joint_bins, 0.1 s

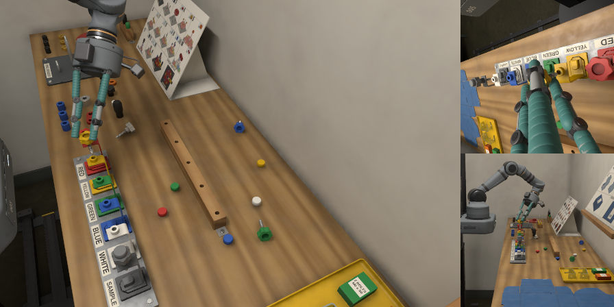R joints -99 81 43 85 -61 111 147, 319 117 177, -42 -57 -71, -48 80 -36, 31. Torso joints 787. Base. Camera 318 -529 672, 36 63 -69, 89 -46 4

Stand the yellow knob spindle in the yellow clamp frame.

127 129 128 129 129 127 129 57 128 128 128 128
